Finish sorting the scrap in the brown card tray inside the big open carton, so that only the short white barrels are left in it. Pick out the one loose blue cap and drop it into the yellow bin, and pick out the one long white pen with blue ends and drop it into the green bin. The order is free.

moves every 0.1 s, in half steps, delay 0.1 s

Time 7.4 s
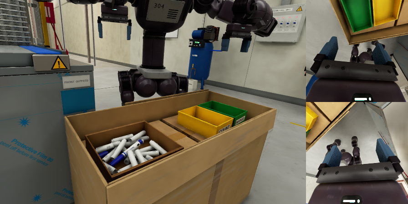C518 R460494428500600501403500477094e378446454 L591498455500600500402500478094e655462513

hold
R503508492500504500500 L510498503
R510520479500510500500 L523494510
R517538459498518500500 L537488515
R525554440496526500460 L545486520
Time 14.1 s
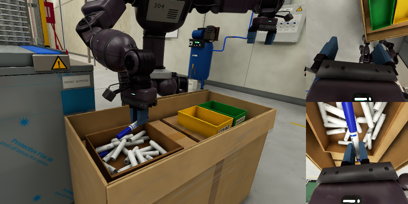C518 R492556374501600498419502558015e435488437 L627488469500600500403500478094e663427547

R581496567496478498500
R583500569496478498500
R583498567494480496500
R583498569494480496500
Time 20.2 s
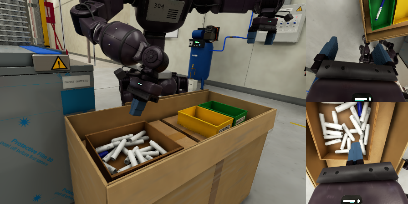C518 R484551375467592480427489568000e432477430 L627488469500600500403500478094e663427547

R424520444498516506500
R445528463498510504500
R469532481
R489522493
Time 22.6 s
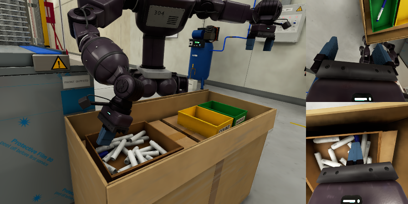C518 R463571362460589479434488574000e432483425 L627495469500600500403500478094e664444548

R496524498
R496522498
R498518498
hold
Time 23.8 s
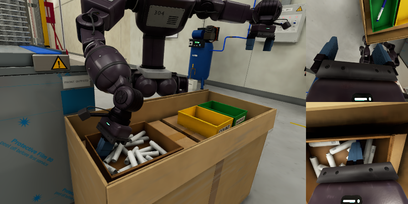C518 R464577359459588477433488573000e439486426 L627495469500600500403500478094e663444548

R515504487
R515504485
R515502487500500500526
R513490493
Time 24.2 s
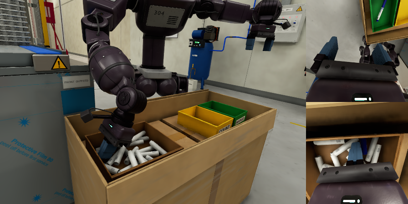C518 R466577356459588477433488573000e444487425 L627495469500600500403500478094e663445548

R508476503
R507460515500498502500
R510454529504498504500
R509462535506496504500
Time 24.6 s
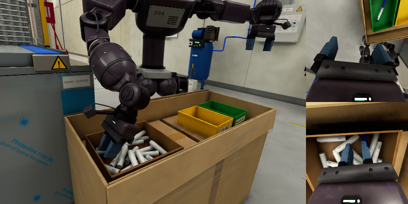C518 R469572357459588477432487573026e441484424 L627495469500600500403500478094e663445548

R507474531504496504500
R502488518
hold
hold
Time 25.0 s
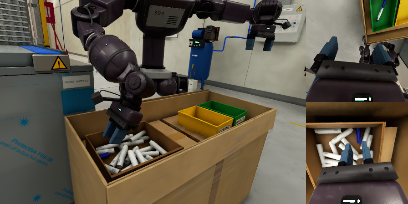C518 R470566363457588478431484571026e435481423 L627495469500600500403500478094e663445548

hold
R494510498500504500496
R485520493500506500500
R475532490500510502500
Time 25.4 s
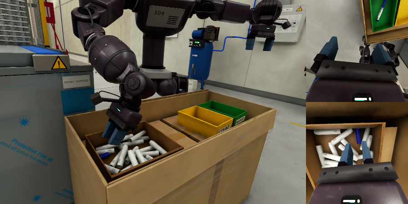C518 R469568362456587479433484572026e435481423 L627495469500600500403500478094e663445548

R471538488500510502500
R477534490498508502500
R483528491498506500500
R491522493
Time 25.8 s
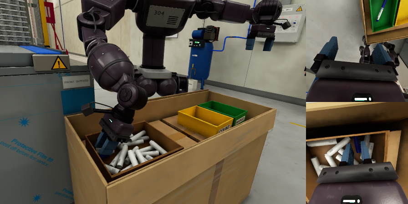C518 R464575360454587481437484576022e440485425 L627495469500600500403500478094e663445548

R494520498
R500516498
R500514496
R502516496
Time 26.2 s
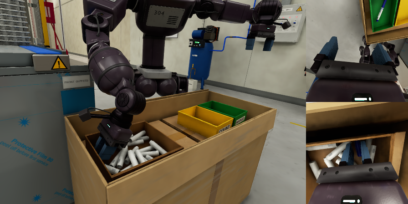C518 R463578359454587481438484577022e443487425 L627495469500600500403500478094e663444548

R502516496500500500500
R502514496
hold
hold
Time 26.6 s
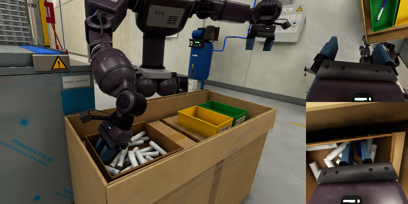C518 R463578358453587483438482577023e446488425 L627495469500600500403500478094e663444548

R502506498498500498496
R502502498
R504502496
R506506495
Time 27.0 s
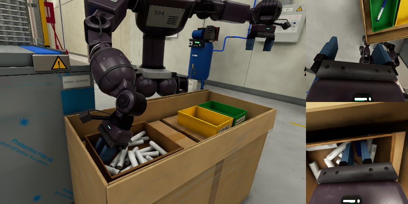C518 R463578358454587483438482577019e445488425 L627495469500600500403500478094e663445548

R506510497
R504514498
R504514498
R502514498
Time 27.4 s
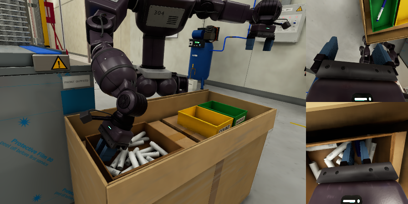C518 R464578358453587482438482577019e447488425 L627495470500600499403500478094e663444548

hold
hold
R502504500
R502498500
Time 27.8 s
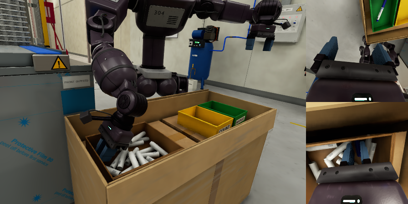C518 R464578358453587483438482577019e447488425 L627495469500600500403500478094e663444548

R502498498
R504500496
R506502495498500500500
R506504495
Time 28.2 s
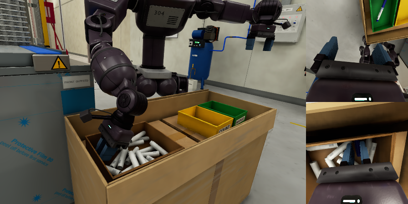C518 R464577357454587482438483577019e446487425 L627495469500600500403500478094e663445548

R507502493
R507500493500500500505
R504496496
R502492502
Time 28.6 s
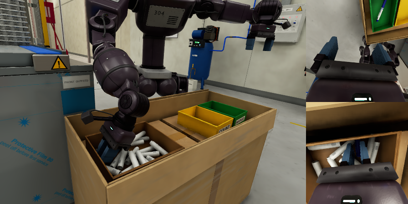C518 R466578356454587482438483577019e449488425 L627495469500600500403500478094e663445548

hold
hold
hold
hold
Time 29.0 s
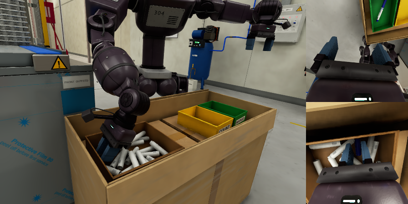C518 R466577356454587482438483577024e448487425 L627495469500600500403500478094e663445548

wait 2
R498508502496506496500
R496514504493510493500
R496516504494506496500
R498514502
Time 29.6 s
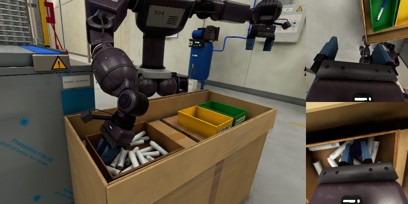C518 R465578357455587481441487579024e447488425 L627495469500600500403500478094e663445548

R498512502
hold
hold
hold
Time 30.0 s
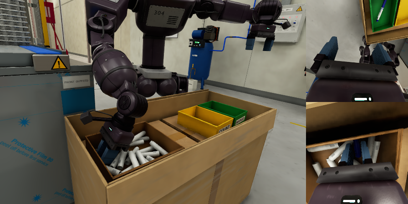C518 R465579357456587480441488580024e448488426 L627495469500600500403500478094e663444548

R498506500502500500497
hold
hold
R498506502502500500496
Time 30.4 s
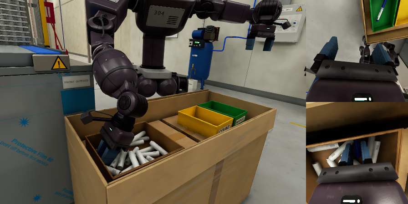C518 R465579357456587480441488580024e448488426 L627495469500600500403500478094e663445548

hold
R498504500500500500497
hold
R498502500502500500497
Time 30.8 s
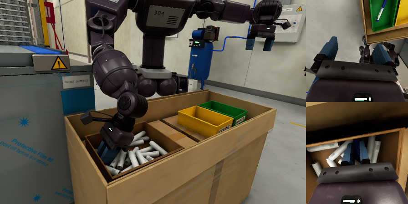C518 R465580357456587480441488580016e448489426 L627495469500600500403500478094e663445548

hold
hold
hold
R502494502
